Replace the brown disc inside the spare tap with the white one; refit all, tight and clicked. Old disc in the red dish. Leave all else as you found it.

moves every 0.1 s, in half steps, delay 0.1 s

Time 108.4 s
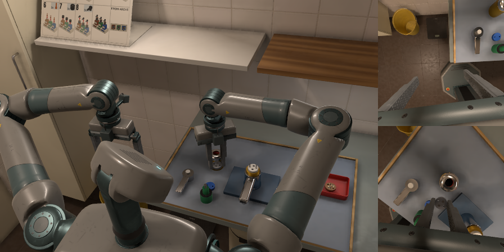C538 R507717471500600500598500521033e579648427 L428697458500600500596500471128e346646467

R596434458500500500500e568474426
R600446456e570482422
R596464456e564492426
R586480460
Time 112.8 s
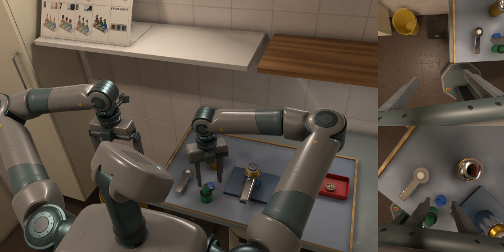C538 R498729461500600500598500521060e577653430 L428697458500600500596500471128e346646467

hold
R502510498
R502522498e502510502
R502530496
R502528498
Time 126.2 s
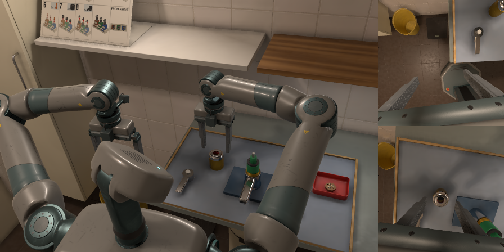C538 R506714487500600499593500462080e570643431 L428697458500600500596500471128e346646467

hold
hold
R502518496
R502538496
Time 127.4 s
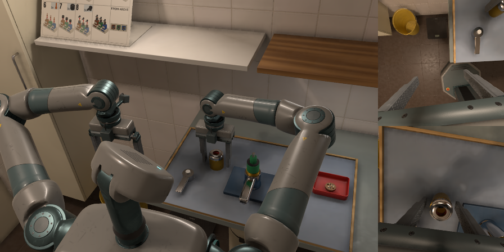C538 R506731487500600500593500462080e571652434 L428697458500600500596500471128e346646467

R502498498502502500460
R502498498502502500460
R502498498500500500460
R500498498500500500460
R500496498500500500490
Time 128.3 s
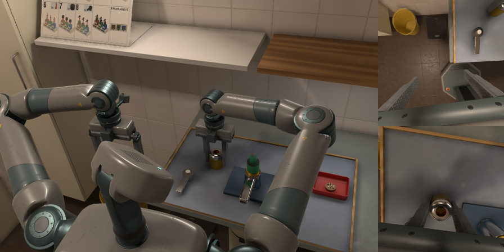C538 R506729487500600500593500462054e571652433 L428697458500600500596500471128e346646467

R522388476500468500500
R532382466500464500500
R546386456500462500500
R556392446500462500500
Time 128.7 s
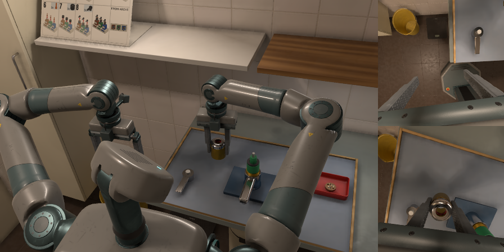C538 R509711483500600500598500480054e575641427 L428697458500600500596500471128e346646467

R564402438500462500500e554462440
R570408432500462500500e556466434
R574420426500462500500e560474430
R576432422498462500500e562486428
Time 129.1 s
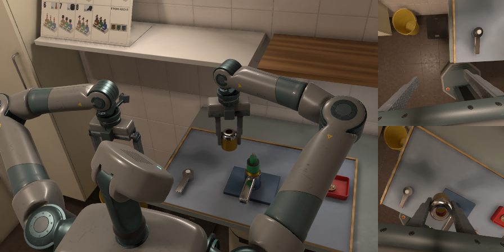C538 R518696475500600501600500499054e583636419 L428697458500600500596500471128e346646467

R576452426498464500500
R570472432498464498500
R552498450500464498500
R532516466500464498500
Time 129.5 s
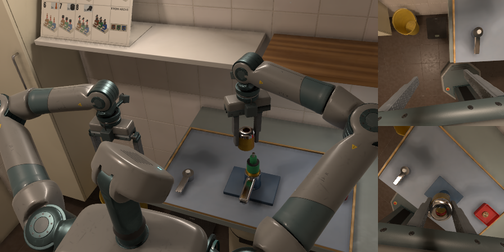C538 R532687462500600500597500523054e595635405 L428697458500600500596500471128e346646467

R514518482500474500500
R506510492
hold
hold
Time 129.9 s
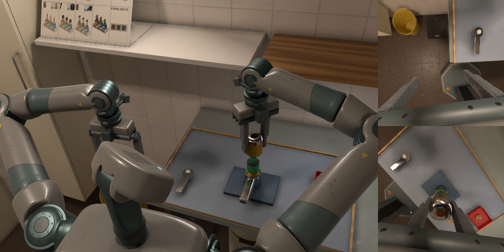C538 R535690459500600501593500537054e598638403 L428697458500600500596500471128e346646467

hold
R498512498
R496526498
R498548498e504522508
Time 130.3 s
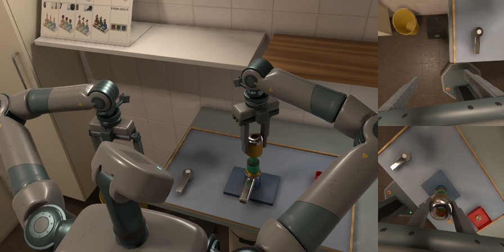C538 R535692459500600500593500537054e598639403 L428697458500600500596500471128e346646467

R498562500e506528508
R500568498e506532508
R500566498500500500500e506534508
R500556498e506528506
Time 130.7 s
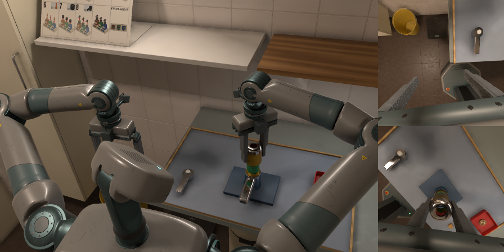C538 R535703459500600500593500537054e599644404 L428697458500600500596500471128e346646467

R500548498e504528508
R500536498e504522506
R500528498
R500518498
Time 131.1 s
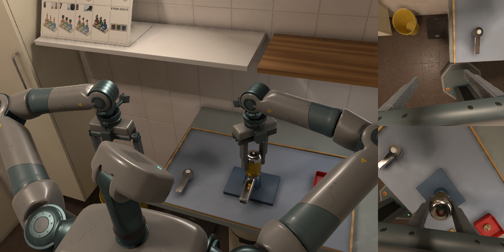C538 R535710459500600500593500537054e600647405 L428697458500600500596500471128e346646467

R498510496
R500504496
hold
hold
R498500498500544500500
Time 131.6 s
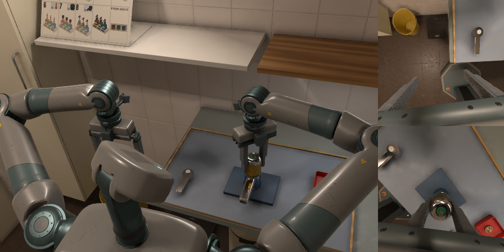C538 R535712459500600500593500537054e601649405 L428697458500600500596500471128e346646467

R498500498500590500500e496488500
R498500498500624500500
R498500498500636500500e494476496
R498500498500638500500
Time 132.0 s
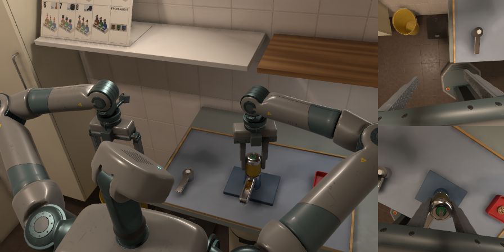C538 R535712459500600500599500489054e600647405 L428697458500600500596500471128e346646467

R498500498500640500500e494474496
R498500498500638502500
R498500498500638502500e494476496
R498500498500638502500
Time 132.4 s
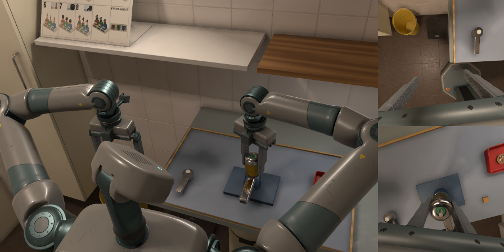C538 R535712459500600500553500415054e599642403 L428697458500600500596500471128e346646467

R498500498500640502500e492472494
R498500498500640502500
R498500498500640502500
R498500498500638502500e492474494
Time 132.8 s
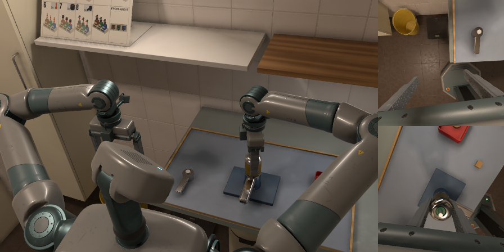C538 R535712459501600500475500403054e598637402 L428697458500600500596500471128e346646467

R498500498502638502500
R498500498502638502500
R498500498502640502500e490472494
R498500498502640502500
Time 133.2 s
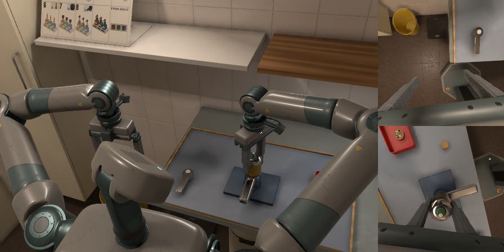C538 R535712459500600500419500442054e596633402 L428697458500600500596500471128e346646467

R498500498502640500500e486466494
R498500498502638500500
R498500498502638500500e482464494
R498500498502638500500
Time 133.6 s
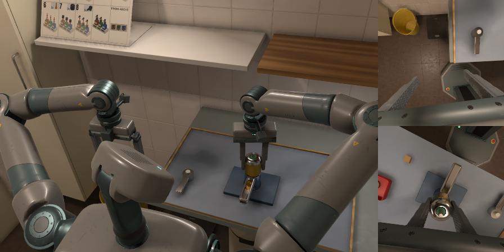C538 R535712459500600499402500519054e594628401 L428697458500600500596500471128e346646467

R498500498502640500500e478460494
R498500498502640500500
R498500498502632500500
R500500498502598500500e480472498
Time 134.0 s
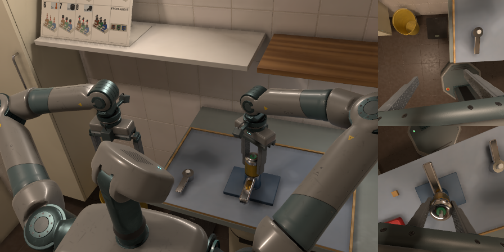C538 R535712459500600500446500584054e591621399 L428697458500600500596500471128e346646467

R500502498502556500513
hold
R500500498
R500498498500502500500
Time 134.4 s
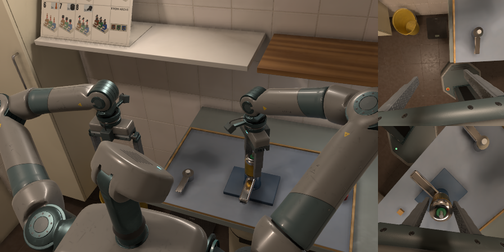C538 R535712459500600500477500597067e588617398 L428697458500600500596500471128e346646467

R500498498500494500500
R500498498500454500500
R500498498500408500500
R500498498500374500500e520538510
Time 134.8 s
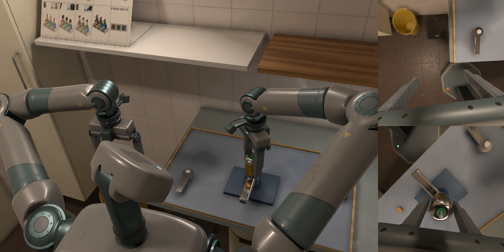C538 R535712459500600500465500594067e589618399 L428697458500600500596500471128e346646467

R500500498500362500500
R502498498502358500500
R500498498502356500500
R500498498502356500500e516538510
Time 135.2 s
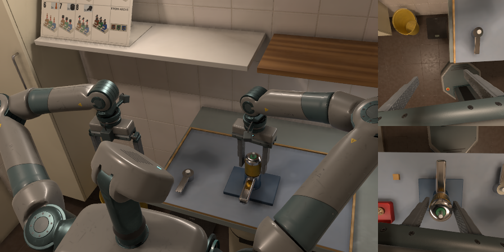C538 R535712459500600500405500531067e594626400 L428697458500600500596500471128e346646467

R500500498500356498500
R500500498500356500500
R500498498500356500500e512536510
R500498498500356500500
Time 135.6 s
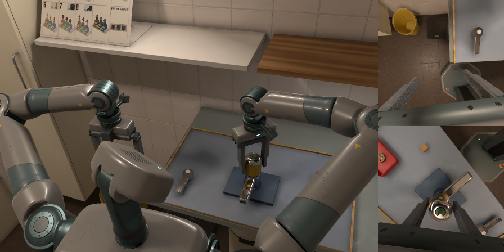C538 R535712459500600500409500459067e596631401 L428697458500600500596500471128e346646467

R500498498500356500500
R500498498500356500500e510532508
R500500498500356500500
R500500498500356500500
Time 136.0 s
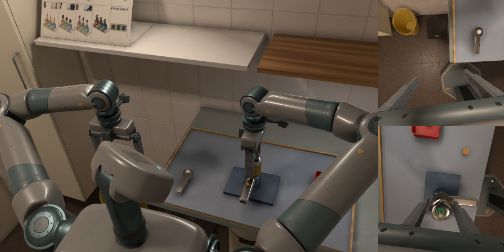C538 R535712459500600500469500405067e598637402 L428697458500600500596500471128e346646467

R500500496500356500500e508530508
R500498498500356500500
R500498498500356500500
R500498498500356500500e504530510
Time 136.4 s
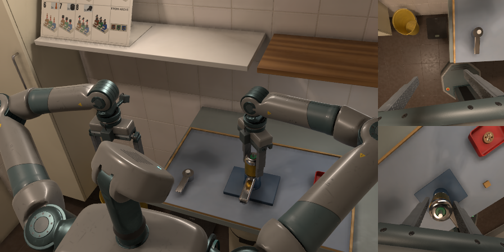C538 R535712459500600500550500413067e599641403 L428697458500600500596500471128e346646467

R500500498502356500500
R500498498502356500500e504524506
R500498498502356500500
R500498498500356498500e500520510
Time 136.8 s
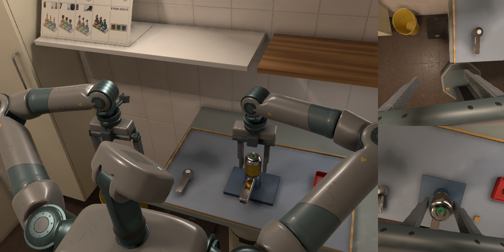C538 R535712459499600500598501479067e600646404 L428697458500600500596500471128e346646467

R500500498500364498500
R500498498500402498500
hold
R500498498
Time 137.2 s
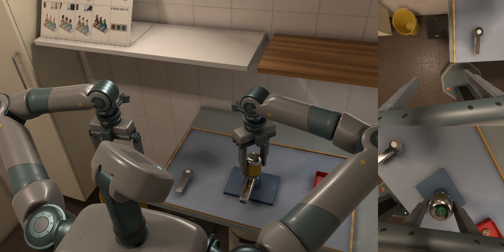C538 R535712459500600500588500547067e601650405 L428697458500600500596500471128e346646467

hold
hold
R500498498500500500460
R500498498500500500460
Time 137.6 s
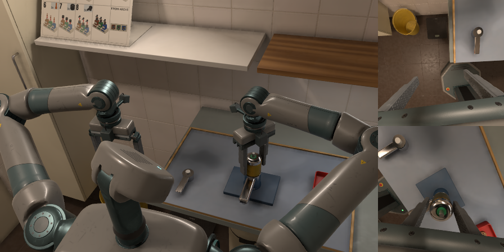C538 R535712459500600500586500550067e601650405 L428697458500600500596500471128e346646467

R500498498500500500460
R498498498500500500490
R500498498500508500490
R500498498500546500490
R500498498500590502500e498486496
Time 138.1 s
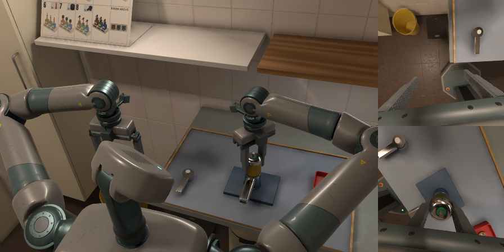C538 R535712459500600500587500550053e600650405 L428697458500600500596500471128e346646467

R500498498500624502500
R500498498500638502500e496476494
R500498498500642502500
R500498498502644500500e494476496
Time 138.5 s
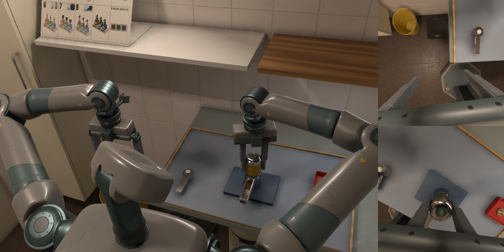C538 R535712459500600500600500492053e600647405 L428697458500600500596500471128e346646467

R500498498502644500500
R500498498502644500500e494472494
R500498498502644500500
R500498498502644500500e492470494
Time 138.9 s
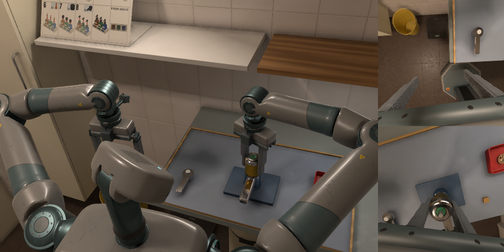C538 R535712459500600500561500421053e599643404 L428697458500600500596500471128e346646467

R500498498502642500500
R500498498502642500500e490470494
R500498498502642500500
R500498498502644500500
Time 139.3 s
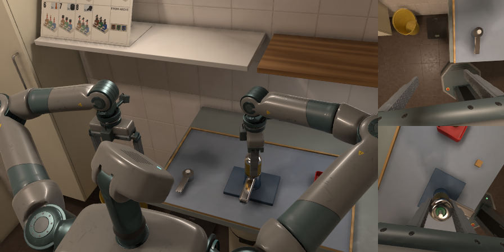C538 R535712459500600500483500401053e598638403 L428697458500600500596500471128e346646467

R500498498502644500500e488468494
R500498496500644500500
R500498496500644500500
R500498496500644500500e484466496
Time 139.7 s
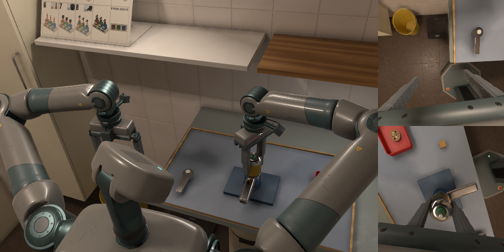C538 R535712459500600500416500446053e596633401 L428697458500600500596500471128e346646467

R500498496500642500500
R500498496500642500500
R498498496500642500500e478462496
R498498496500644500500
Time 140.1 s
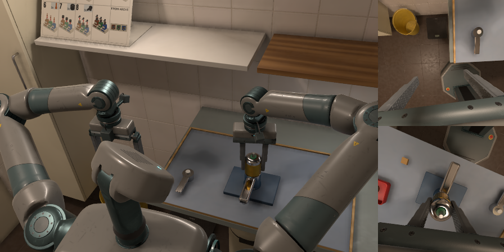C538 R535713459500600500403500525053e594627400 L428697458500600500596500471128e346646467

R498498496500644500500
R498498496500636500500e474460498
R498498496500600500500
R498498496500558500514
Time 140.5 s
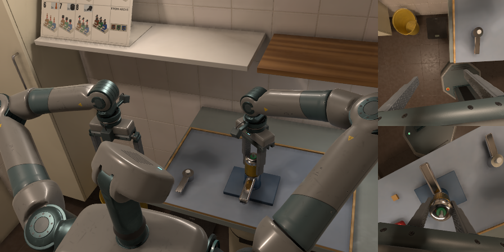C538 R535713459500600500461500592053e589619399 L428697458500600500596500471128e346646467

R498498496500524500500
hold
hold
R502500500500492500500
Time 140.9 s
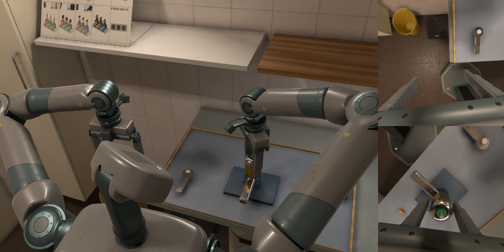C538 R535712459500600500477500597067e589618399 L428697458500600500596500471128e346646467

R500498500500454500500
R500498498500410500500
R500498498500374500500e522540508
R502500496500360500500
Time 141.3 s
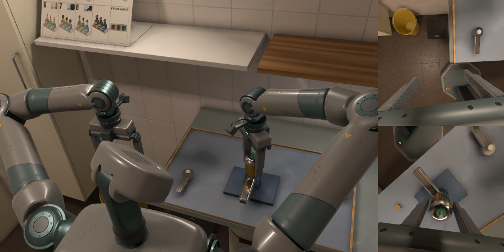C538 R535712459500600500457500590067e590620399 L428697458500600500596500471128e346646467

R502500498500356500500
R500498498500356500500e520540510
R500498498500356500500
R500498498500356500500
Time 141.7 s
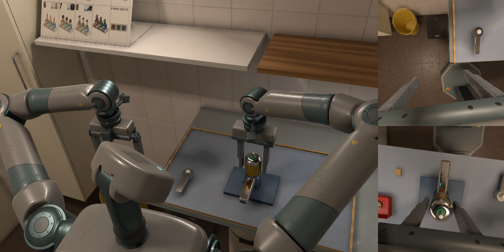C538 R535713459500600500405500530067e594627400 L428697458500600500596500471128e346646467

R500500498500356500500e514536508
R500500498502356500500
R500498498500358500500
R498498498500356500500e510530508
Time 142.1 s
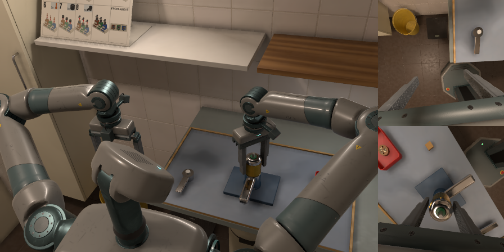C538 R535713459500600500413500450067e596633401 L428697458500600500596500471128e346646467

R500498498500356500500
R500500498500356500500
R500498498500356500500e508530508
R500500498500356500500
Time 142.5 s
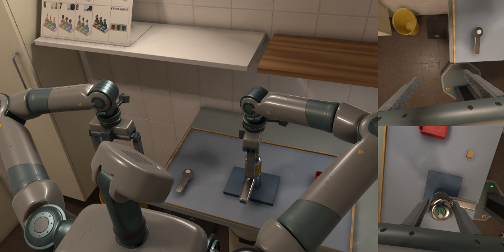C538 R535712459500600500479500402067e598638402 L428697458500600500596500471128e346646467

R500498498500356500500
R500500498500356500500e506528508
R500498498500356500500
R500498498500356500500
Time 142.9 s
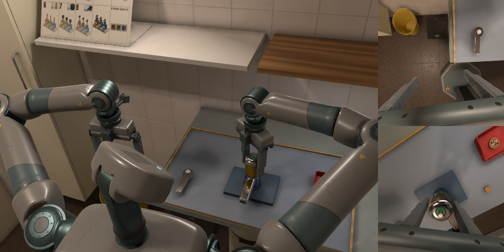C538 R535713459500600500558500419067e599643403 L428697458500600500596500471128e346646467

R500498498500356498500e502526510
R500498498502356498500
R500498498502356500500
R500498496500364500500e502524508
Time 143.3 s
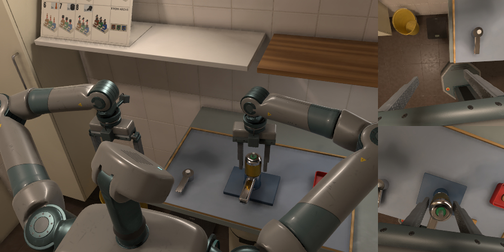C538 R535713459500600500600500499067e600648405 L428697458500600500596500471128e346646467

R500498498500404500500
R500500498500448498500
hold
hold
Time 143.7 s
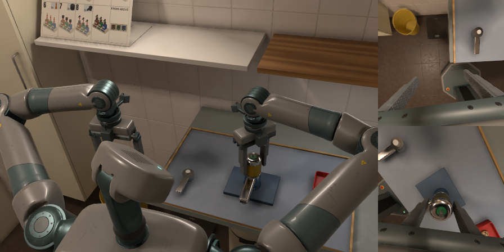C538 R535713459500600500587500550067e601650405 L428697458500600500596500471128e346646467

R500498498
hold
R500498498500500500460
R500498498500500502460
R500498498500500500460
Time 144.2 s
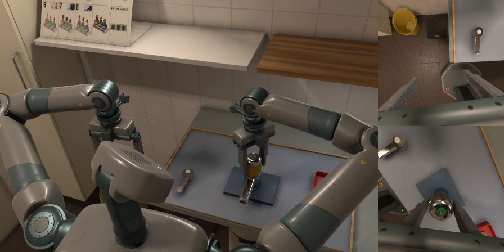C538 R535713459500600500586500550053e601650405 L428697458500600500596500471128e346646467

R498498498500500500490
R498498498500524502490
R498498498500568502490
R498498498500610502500e498484496
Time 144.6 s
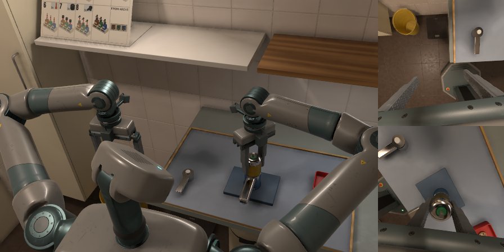C538 R535713459500600500588500548053e601650405 L428697458500600500596500471128e346646467

R498498498500632502500
R500498498500640502500e496476494
R500498498500640502500
R500498498500642502500e494474494
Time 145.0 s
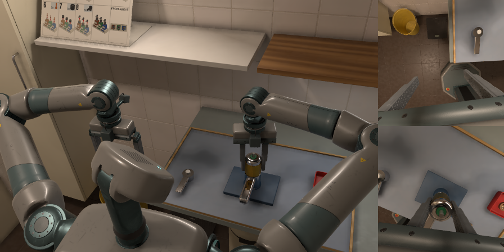C538 R535713459500600500598500483053e600647405 L428697458500600500596500471128e346646467

R500498498502642502500
R500498498502642500500
R500498498502642500500e494474494
R500498498502640500500
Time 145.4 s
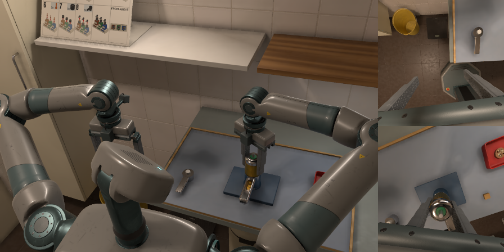C538 R535713459500600500554499416053e599643404 L428697458500600500596500471128e346646467

R500498498502640500500
R500498498502642500500e492472494
R500498498502642500500
R500498498502642500500
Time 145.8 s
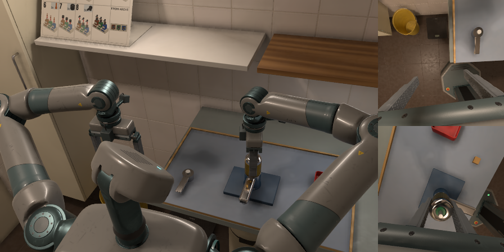C538 R535713459500600499476499403053e598638403 L428697458500600500596500471128e346646467

R500498498502642500500e490470494
R500498496502642500500
R500498496502642500500e484464494
R500498496500640500500
